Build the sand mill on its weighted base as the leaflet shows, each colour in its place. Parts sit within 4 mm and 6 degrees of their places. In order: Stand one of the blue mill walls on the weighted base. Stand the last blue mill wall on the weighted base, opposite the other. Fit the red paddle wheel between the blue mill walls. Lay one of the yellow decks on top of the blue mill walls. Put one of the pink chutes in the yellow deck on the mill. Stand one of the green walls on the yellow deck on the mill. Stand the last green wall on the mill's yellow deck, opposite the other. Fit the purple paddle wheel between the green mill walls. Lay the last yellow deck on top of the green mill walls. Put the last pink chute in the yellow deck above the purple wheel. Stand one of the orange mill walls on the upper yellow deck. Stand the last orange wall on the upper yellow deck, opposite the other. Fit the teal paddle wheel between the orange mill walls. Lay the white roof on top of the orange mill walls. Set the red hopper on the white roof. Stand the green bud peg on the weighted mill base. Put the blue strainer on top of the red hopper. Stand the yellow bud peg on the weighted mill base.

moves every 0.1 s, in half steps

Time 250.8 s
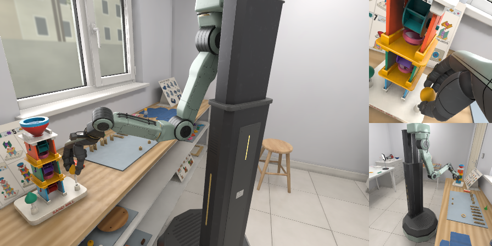C521 R395621421487597481416500555029t520531649i530579650m508579649r487549572e500590463

hold
R500502500497500501500
R502506501496500502500
R502508501
R500508500
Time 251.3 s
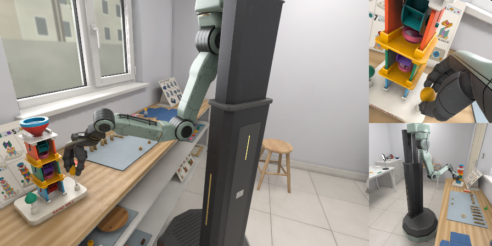C521 R395622421486597479416500555029t520531649i530579650m508579649r487549572e501590464

R500508500
R500512500
R500516500
R500520500
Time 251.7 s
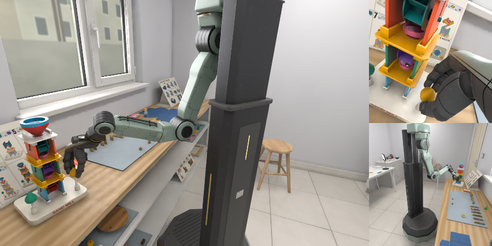C521 R395625421486597479416500555029t520531649i530579650m508579649r487549572e501591464

R500522500
R500522500
R502512501
R502504501
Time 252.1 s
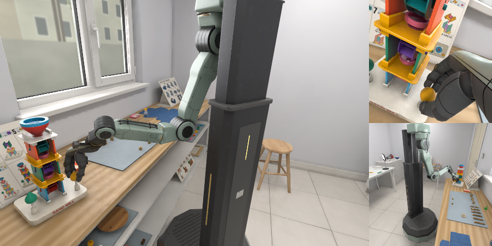C521 R395629421486597479416500555029t520531649i530579650m508579649r487549572e502591465

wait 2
R500500500t501503500i500499500m500499500
Rt499500500i500499500m500499500
Rt500499500i500501500m500501500
R500500500
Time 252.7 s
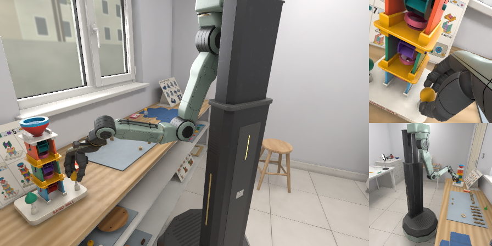C521 R395629421486597479416500555031t520529649i531580650m508580650r487549572e502591465

Rt500499500i500502500m500502500
R500496500t500499500i500502500m500502500
R500484500t500495500i500505500m500505500
R500470500t500493500i500509500m500508500r500499504
R500452500t500492500i500510500m500509500r500499506
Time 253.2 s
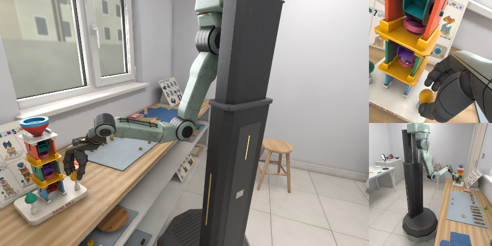C521 R395626421486597479416500555041t520525649i531585650m509585650r487549573e502591464

R501440503t500495500r500499506
R504436516i500503500r500500504
R509436536
R515446560m500501500
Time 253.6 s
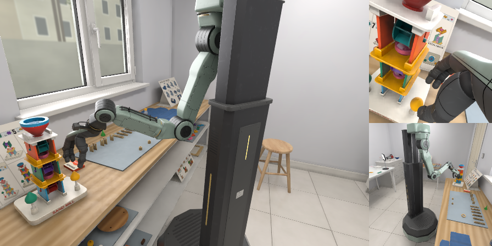C521 R396612425486597479416500555052t519520649i531592650m509591650r487548579e500590465

R521456578
R524470582
R520484572
R514502548
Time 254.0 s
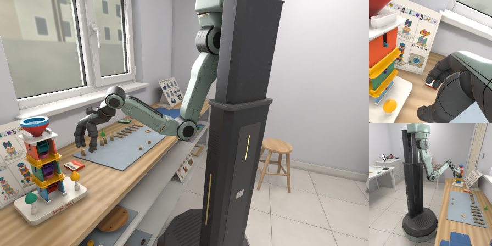C521 R401605442486597479416500555052t519520649i531592650m509592650r487548579e505593471

R506514525
R503512511
R501504503
hold
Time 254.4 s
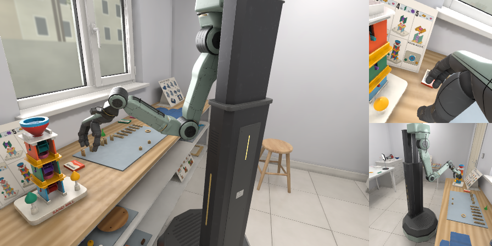C521 R402607445486597479416500555052t519520649i531592650m509592650r487548579e507594473

hold
hold
hold
hold
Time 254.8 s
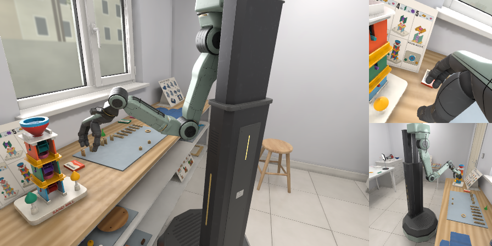C521 R402607445486597479416500555052t519520649i531592650m509592650r487548579e507594473

hold
hold
hold
hold
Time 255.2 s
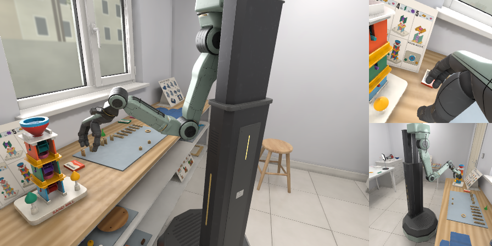C521 R402607445486597479416500555052t519520649i531592650m509592650r487548579e507594473

done
